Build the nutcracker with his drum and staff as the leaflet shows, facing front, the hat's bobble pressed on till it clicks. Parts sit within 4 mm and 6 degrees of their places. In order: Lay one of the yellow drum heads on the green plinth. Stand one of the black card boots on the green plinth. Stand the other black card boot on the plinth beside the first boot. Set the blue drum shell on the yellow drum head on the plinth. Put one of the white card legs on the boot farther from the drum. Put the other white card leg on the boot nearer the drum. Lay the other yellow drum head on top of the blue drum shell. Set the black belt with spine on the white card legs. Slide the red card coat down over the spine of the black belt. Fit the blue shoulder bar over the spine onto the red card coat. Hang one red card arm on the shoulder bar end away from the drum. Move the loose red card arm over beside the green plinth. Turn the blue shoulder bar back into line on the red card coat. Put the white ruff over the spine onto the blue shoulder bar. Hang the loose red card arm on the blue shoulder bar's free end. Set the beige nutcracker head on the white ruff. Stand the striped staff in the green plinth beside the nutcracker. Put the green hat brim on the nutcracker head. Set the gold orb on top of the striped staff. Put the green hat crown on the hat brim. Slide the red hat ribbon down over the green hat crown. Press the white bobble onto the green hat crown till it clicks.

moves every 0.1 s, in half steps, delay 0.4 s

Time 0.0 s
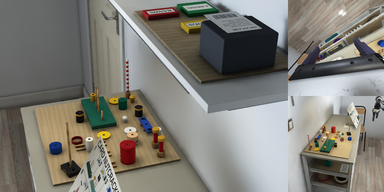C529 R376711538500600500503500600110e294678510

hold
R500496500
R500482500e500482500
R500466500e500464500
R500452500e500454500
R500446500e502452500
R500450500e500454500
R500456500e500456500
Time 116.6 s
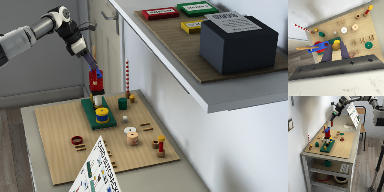C529 R452691658549586511522500402025e390641567

R491498547e544516555
R497502522500502502500e526520526
hold
R500500500
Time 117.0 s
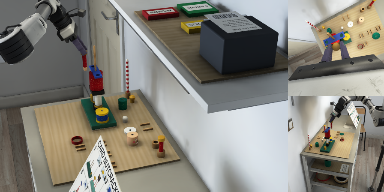C529 R441686679550586505509500400025e409639588

hold
hold
hold
R513502509
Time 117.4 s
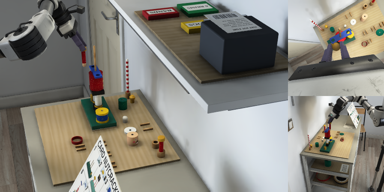C529 R441686683550587504507500400025e412642591

R529502518
R536504525
R536506525
R525512516
R512516505
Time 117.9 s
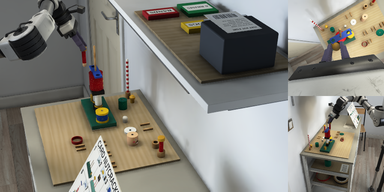C529 R442686685550587504508500400025e413642593

R502516500
R500512500
R500508502
hold
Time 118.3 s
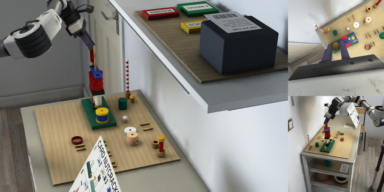C529 R449688689550587504508500400025e416643596

hold
hold
R500516498
R500536498
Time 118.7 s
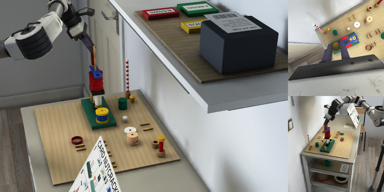C529 R449690689550587504508500400025e416644596

R500558500
R500568502
R500554500
R500532500
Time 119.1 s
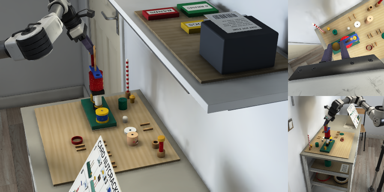C529 R449694689550587504508500400025e417646596

R500514500
hold
hold
hold
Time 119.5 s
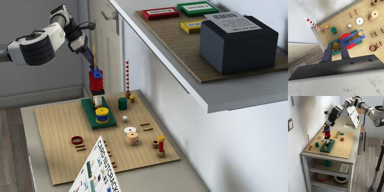C529 R449705689550587504508500400025e418651596

R500500500500500500514
hold
hold
hold
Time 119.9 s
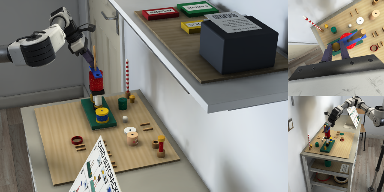C529 R449706689550587504508500400025e418651596

hold
hold
hold
hold
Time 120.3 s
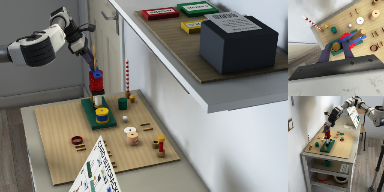C529 R449706689550587504508500400039e418651596

R500488498
R498476496
R488474477
R475478456
R466482434500498500500
R467486420500494500500
R490498413500494500500
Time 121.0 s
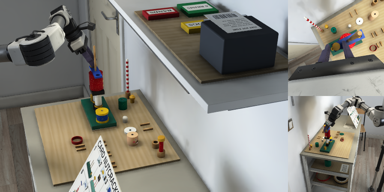C529 R448703688550587504508500400039e417649594

R520512413500494500500
R548524419500494502500
R563532424500494502500
R573534429500494500500
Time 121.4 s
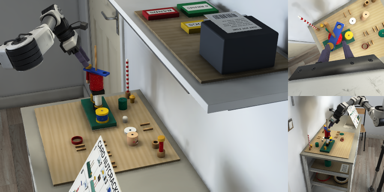C529 R442699673550587505510500401039e405650577

R575536433500492500500
R577536433500492498500
R577536433500494498500
R577536433500494500500
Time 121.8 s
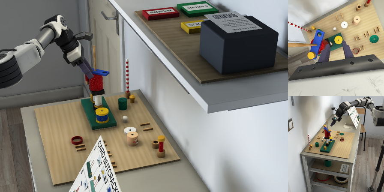C529 R453705656549587508515500401039e395658565

R577536435500494500500
R578536437500494500500
R580536439500494500500
R582534443500494498500
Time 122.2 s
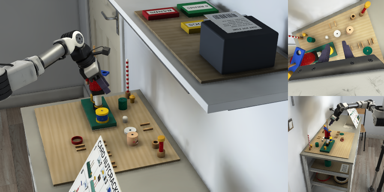C529 R468711644549587510520501402039e391664561

R582536445500494498500
R582536445500492498500
R584534446500492500500
R582534447498494500500
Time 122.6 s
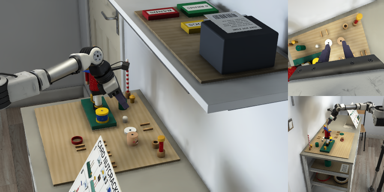C529 R488720628547587513525501403039e392672561

R575532453498496498500
R557524464500496498500
R538514478
R519504491
